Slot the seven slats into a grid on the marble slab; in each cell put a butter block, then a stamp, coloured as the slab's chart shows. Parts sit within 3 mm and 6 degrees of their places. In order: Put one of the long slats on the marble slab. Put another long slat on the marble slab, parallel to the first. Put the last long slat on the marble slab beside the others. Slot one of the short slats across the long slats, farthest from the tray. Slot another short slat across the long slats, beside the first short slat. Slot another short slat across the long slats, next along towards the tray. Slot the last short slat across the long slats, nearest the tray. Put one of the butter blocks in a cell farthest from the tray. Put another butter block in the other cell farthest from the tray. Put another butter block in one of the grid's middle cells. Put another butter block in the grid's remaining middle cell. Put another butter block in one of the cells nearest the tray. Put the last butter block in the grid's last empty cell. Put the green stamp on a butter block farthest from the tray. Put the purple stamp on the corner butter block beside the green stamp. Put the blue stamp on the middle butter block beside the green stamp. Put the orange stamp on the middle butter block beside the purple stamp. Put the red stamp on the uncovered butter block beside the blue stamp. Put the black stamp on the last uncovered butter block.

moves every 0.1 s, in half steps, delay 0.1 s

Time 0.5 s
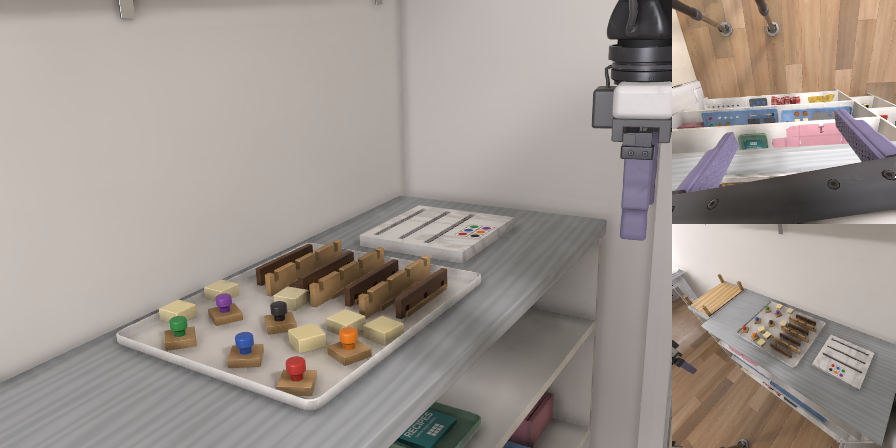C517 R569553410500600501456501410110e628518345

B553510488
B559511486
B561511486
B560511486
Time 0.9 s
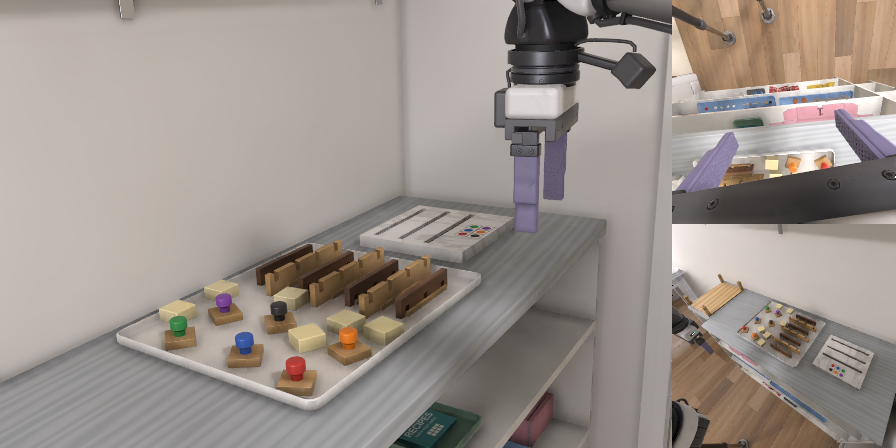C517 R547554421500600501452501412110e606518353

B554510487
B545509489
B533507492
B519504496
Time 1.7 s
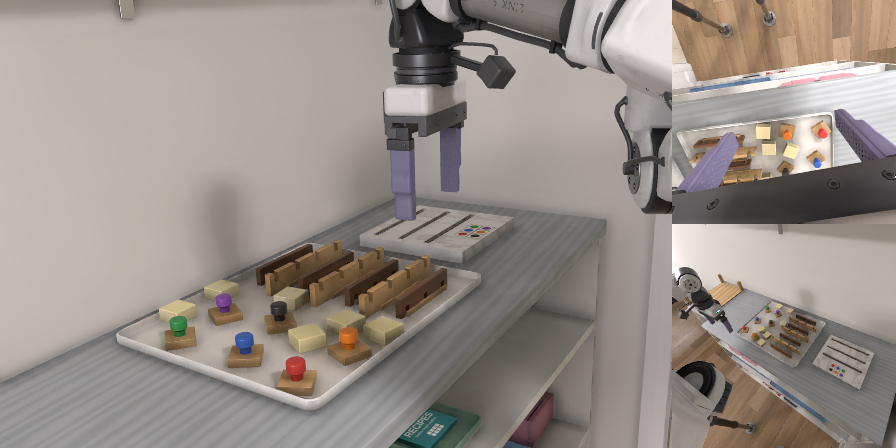C517 R524553434500600501449501414110e577518365

hold
hold
hold
R494486513500494500500
R487474529500486500500
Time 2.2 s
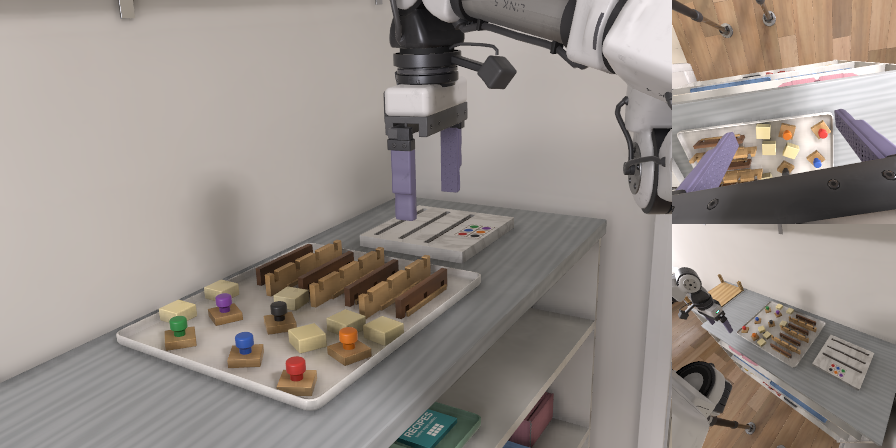C517 R524554434500600501449501414110e577518365

R477474554500476500500e449466532
R468486574501468502460e423480538
R462504587501464502460e404498543
R460520588501462502460e410496548
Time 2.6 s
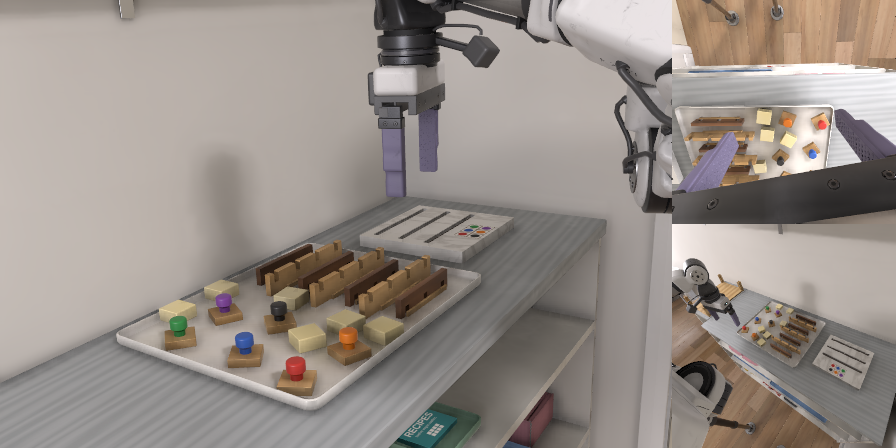C517 R519549444500600501463501407110e567512371

R462532587501460502500e409508551
R462538587501460502460e419504555
R460546588503462501460e428498559
R461548585501462502460e425512561
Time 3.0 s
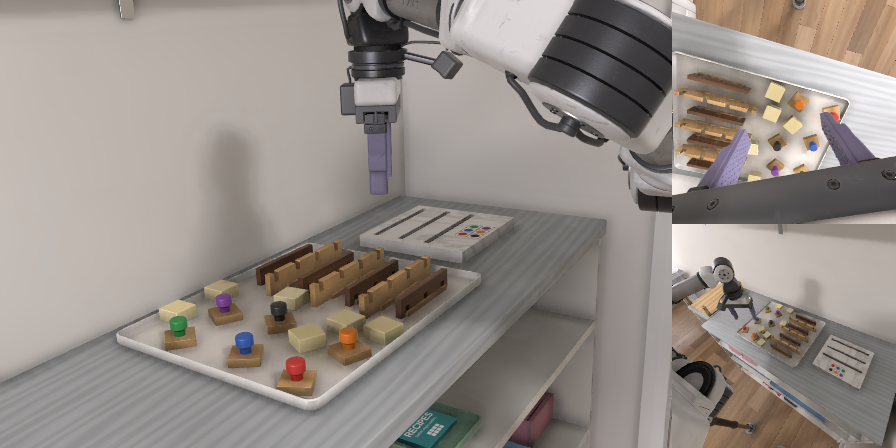C517 R511555463500600501491501400073e548513382

R461550585501460502464e425518565
R462552587503460501500e433514567
R461552585503460501500e433530570
R461550585501462502500e435534573
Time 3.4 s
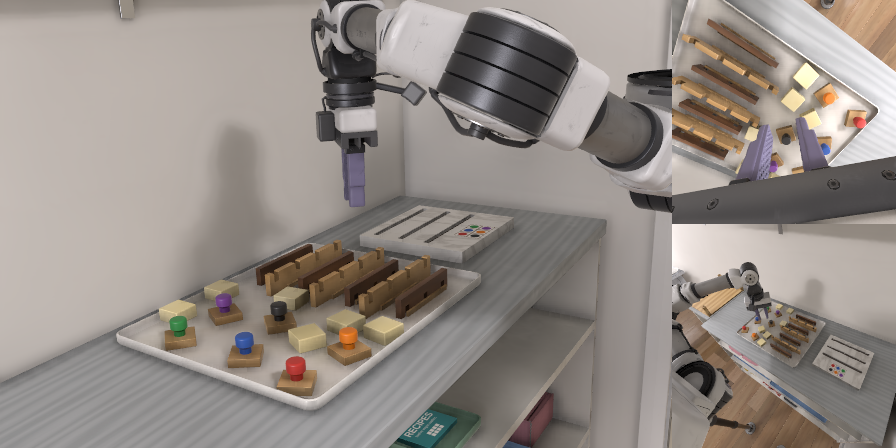C517 R503566481500600501519501402027e533515396

R459550586501462502500
R459548586501460502500
R461544585501460502500
R462540587503462501500
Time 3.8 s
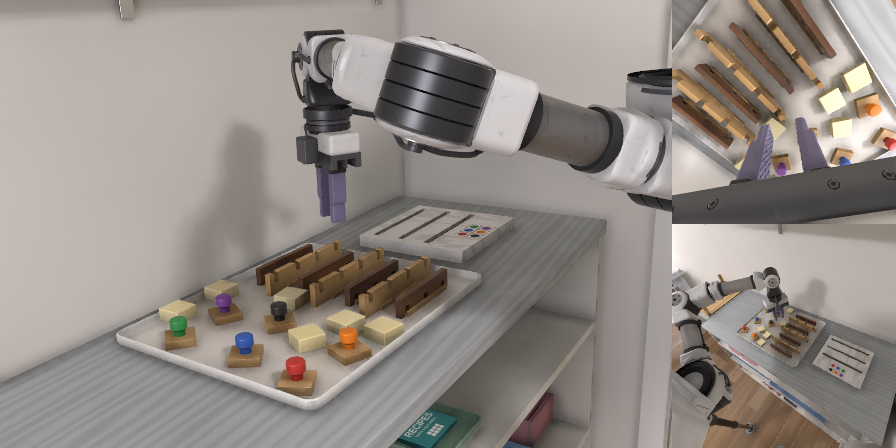C517 R495576499500600500546500411027e521520412

R460536588503462501500
R461536585503462501500
R462536580501464502500
R466536570501466502500
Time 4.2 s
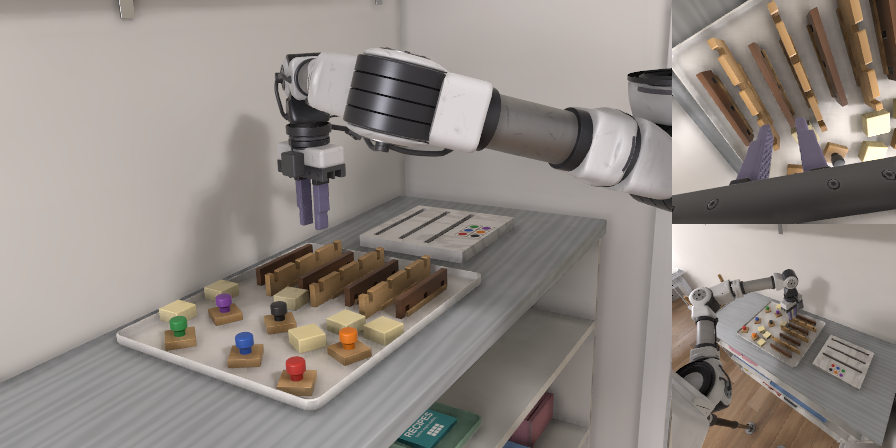C517 R487585518500600500568500427027e514523431

R475532551503476501500
R486528527502486499500
R492516510
hold
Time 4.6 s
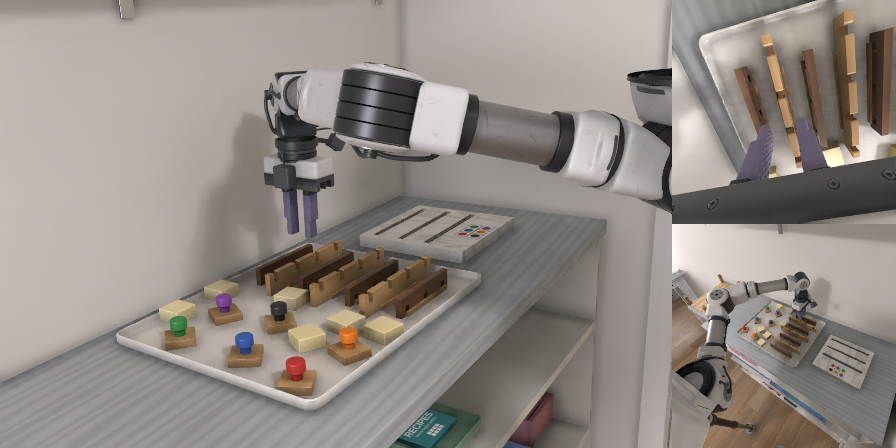C517 R482592529500600500581500441027e511527443

hold
hold
R500500500
R502504499
R505518497499500498500
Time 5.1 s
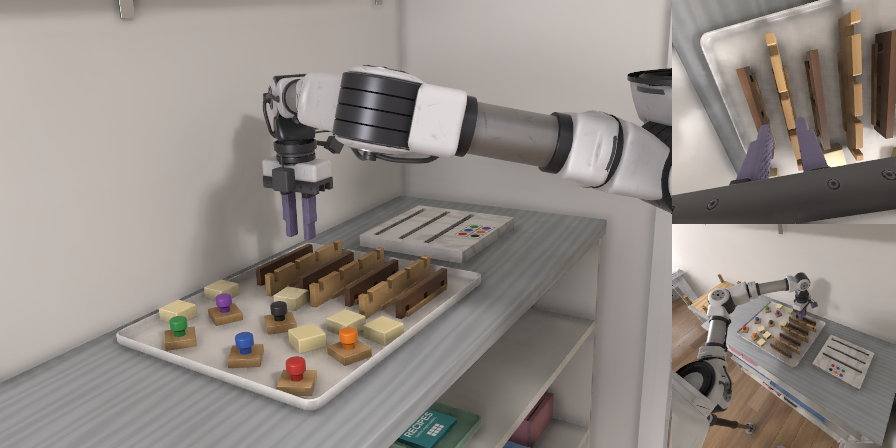C517 R482592529500600501581500441027e511527443

R507534493
R505544497499500498500
R501544497
R500538500
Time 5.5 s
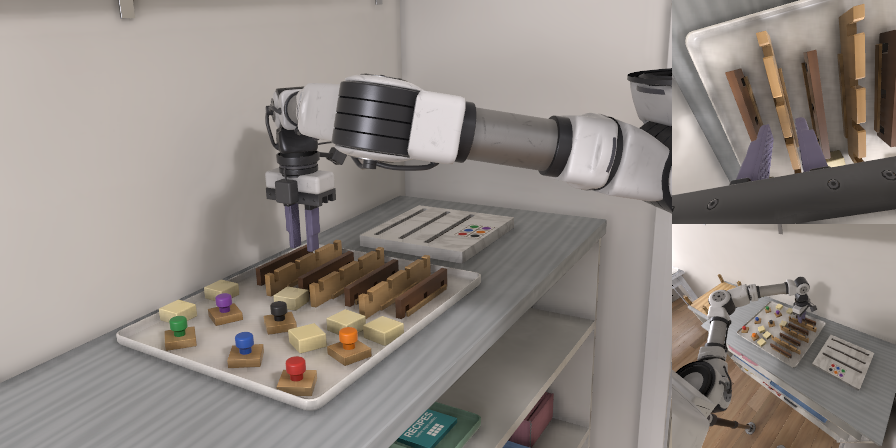C517 R483598528501600500581499441027e511530443

R500532500500500500473
R500520500
R500510500
hold
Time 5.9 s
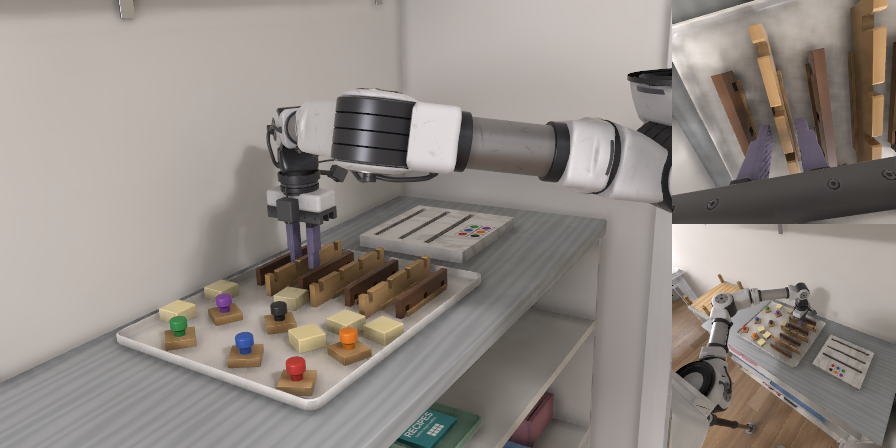C517 R483605528501600500581499441027e510533443

hold
hold
hold
hold
R500478500
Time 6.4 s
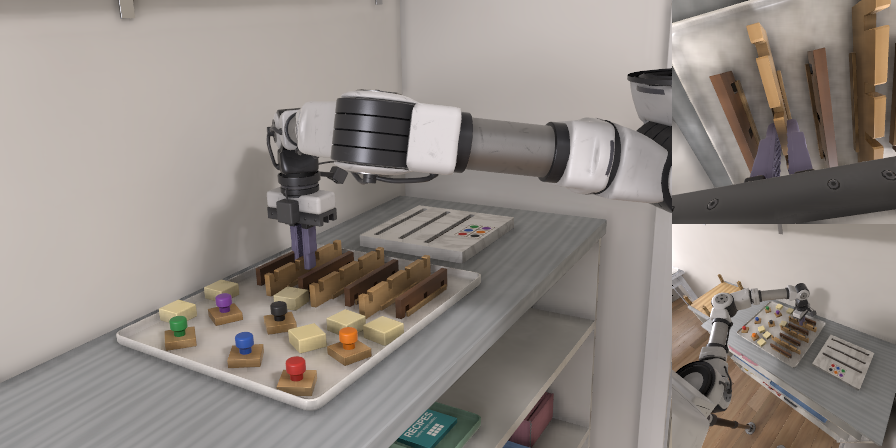C517 R483605528501600500581499441009e510534443

R502458503
R516446518
R532450537
R549462561497500499500
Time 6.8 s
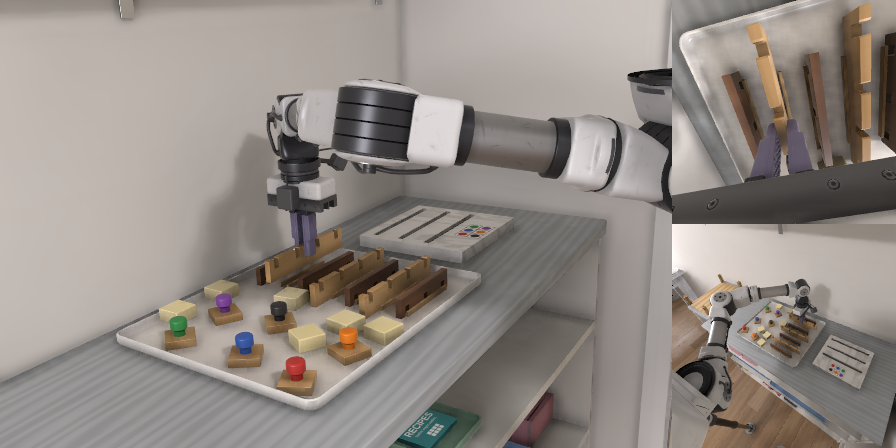C517 R484599529501600500581499441009e510530444

R560474578496500498500
R567486586496500498500
R570492586
R570496586499500498500
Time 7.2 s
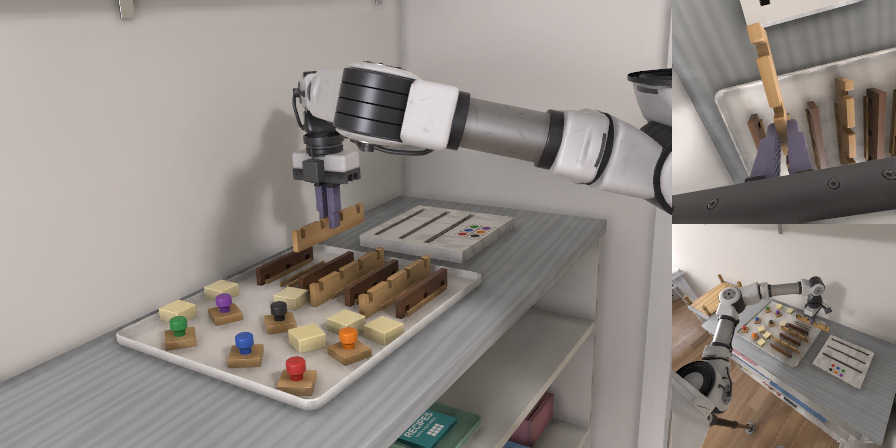C517 R496592544502600497581497441009e512527457

R568496587499500498500
R568498587498500497500
R570498586
R570502586497500499500
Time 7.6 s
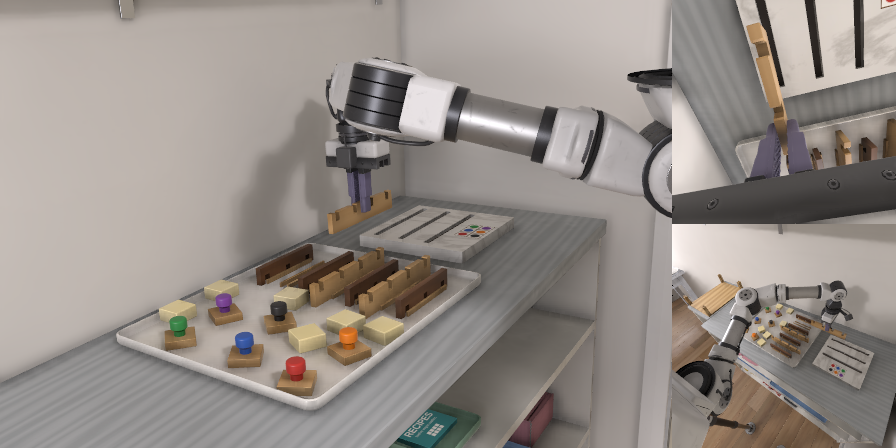C517 R510592562503600496581495441009e515528475

R567506586497500499500
R561516575
R551524563499500498500
R533528543
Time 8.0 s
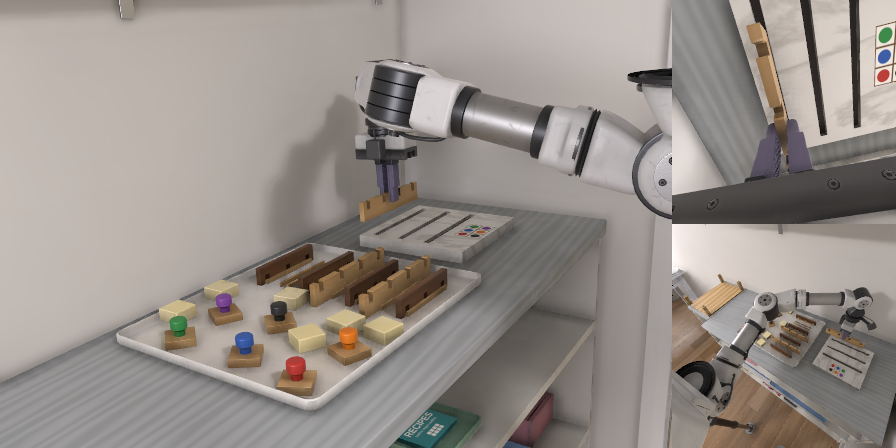C517 R524593580504600493581493441009e523530493

R519526526
R506514510
hold
hold
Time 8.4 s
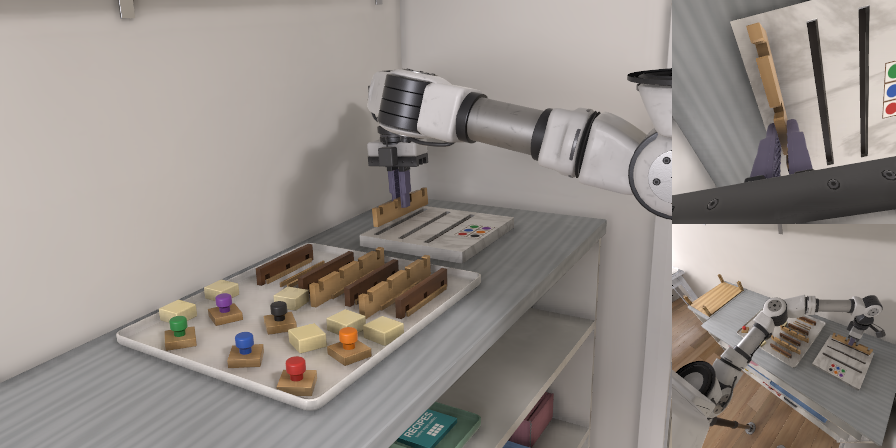C517 R529598586505600493581492441009e527534500

hold
R499508498
R498514497
R498514497
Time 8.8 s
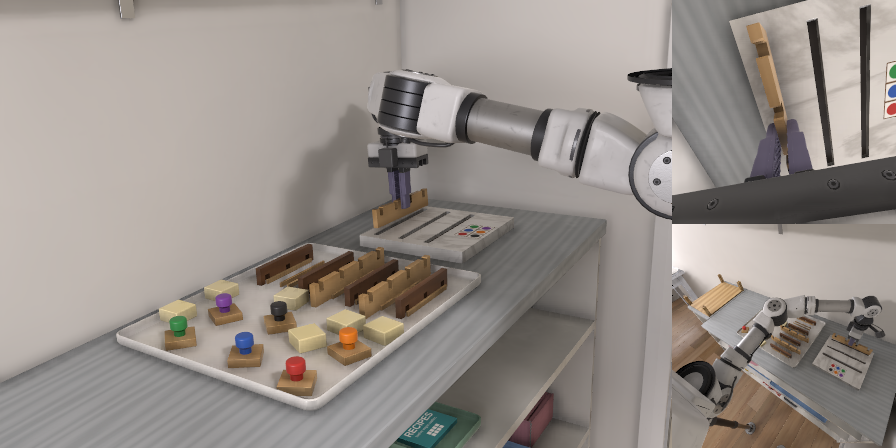C517 R529599586505600493581492441009e527534500

R498510501
hold
R499504503
R499504503502498503500
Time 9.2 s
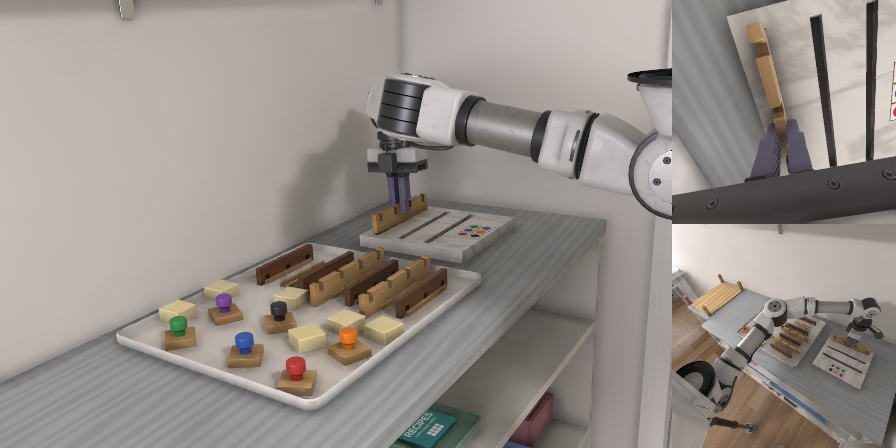C517 R529601586505600493581492441009e526535500

R501506502505498504500
R502506499507500507500
R502506499509500506500
R499504498
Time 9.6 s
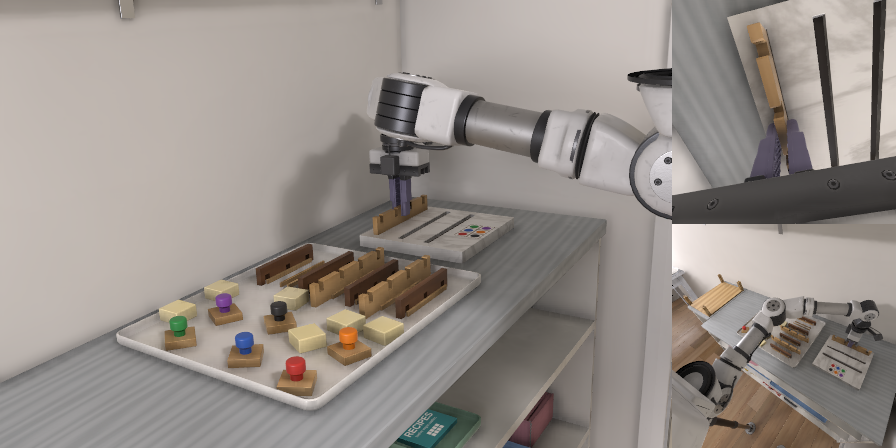C517 R529602586501600497581498441009e526535498

R499504498
hold
R500502500500500500500
hold
hold
R500502500500500500518
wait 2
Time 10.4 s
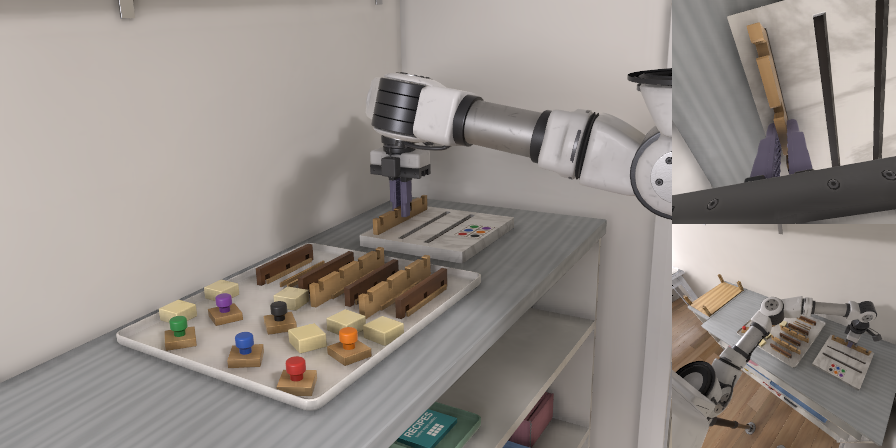C517 R529603586500600499581499441009e524534497

hold
hold
R500500500
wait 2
R499482498
